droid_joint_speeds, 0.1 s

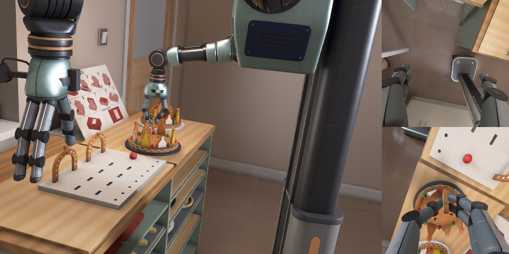R joints -11 58 89 59 -77 -19, 379 -537 158, 2 1 -100, 95 31 2, 3, tips 0 -10 145, 12 10 147, -12 9 147. L joints -33 137 127 -73 37 -47, 387 344 343, 0 0 -100, 0 -100 0, 126, tips 0 75 145, 12 -74 147, -12 -74 147. Torso joints 896. Base. Camera 144 881 573, 6 -96 -29, -99 -9 10

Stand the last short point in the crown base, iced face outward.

[-0.36, 0.47, -0.43, 0.58, 0.48, -0.87, 1.00, 0.000, 0.000, 0.000, 0.000, 0.000, 0.000, 0.000, 0.000, 0.000, 0.00, 0.00, -0.01, 0.00, 0.00, -0.01, 0.00, 0.000, 0.000, 0.000, 0.000, 0.000, 0.000, 0.000, 0.000, 0.000, 0.000, 0.000, 0.000, 0.00]
